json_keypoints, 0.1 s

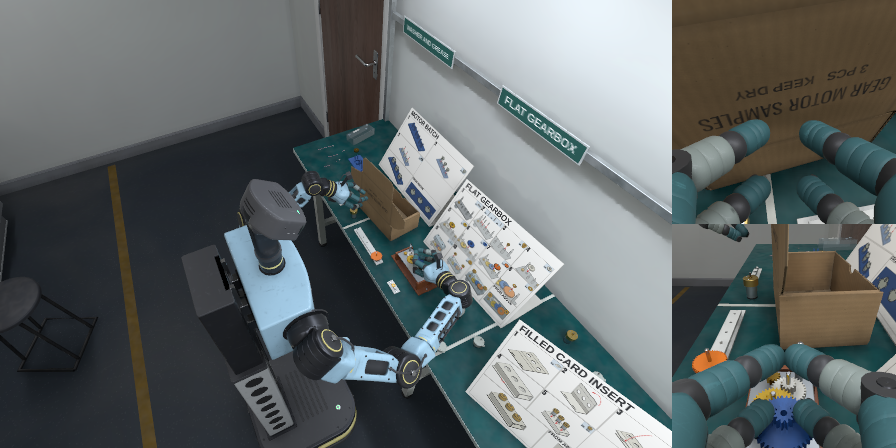R 551 28 106, -2 96 -27, 100 2 1, 0, tips 19 -7 131, 19 8 131, -19 13 131, -19 -14 131. L 479 328 155, 79 -14 -60, -18 -98 0, 16, tips 19 16 131, 19 -16 131, -19 -16 131, -19 16 131. Base. Camera -13 -607 1259, 24 60 -76, 90 -43 -4
{"right": {"points": [553.7, -87.2, 139.1, 541.2, 27.9, 106.3, 561.2, 28.4, 106.4], "thumb": [18.6, -6.8, 130.5], "index": [18.6, 8.0, 130.8], "middle": [-18.6, 13.0, 131.4], "ring": [-18.6, -13.7, 131.5]}, "left": {"points": [384.1, 345.1, 226.6, 475.8, 310.3, 155.1, 482.2, 345.3, 155.2], "thumb": [18.6, 16.0, 130.7], "index": [18.6, -15.7, 131.1], "middle": [-18.6, -15.7, 131.0], "ring": [-18.6, 15.7, 131.3]}, "base": [0.0, 0.0, 0.000]}

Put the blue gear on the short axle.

{"right": {"points": [554.1, -87.4, 133.9, 541.4, 27.8, 101.1, 561.6, 28.3, 101.2], "thumb": [18.6, -6.3, 130.3], "index": [18.6, 7.8, 130.2], "middle": [-18.6, 10.2, 130.5], "ring": [-18.6, -11.0, 130.6]}, "left": {"points": [384.2, 345.0, 226.6, 475.9, 310.3, 155.1, 482.3, 345.2, 155.2], "index": [18.6, -15.1, 131.0], "middle": [-18.6, -15.7, 131.4], "ring": [-18.6, 15.4, 131.1]}, "base": [-0.2, -0.2, 0.000]}
